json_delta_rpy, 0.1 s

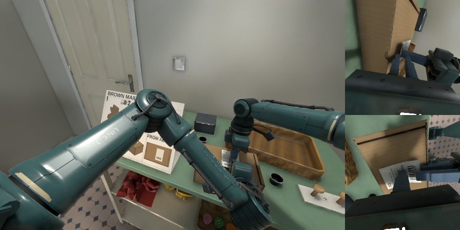R 533 -41 98, -15 -1 -99, -99 -8 15, 0. L 489 -43 106, 91 8 -41, 41 3 91, 15. Base. Camera 111 34 508, 80 33 -51, 38 -92 0

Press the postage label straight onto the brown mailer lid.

{"left": {"position": {"x": -8.2, "y": -1.2, "z": 5.0}}}
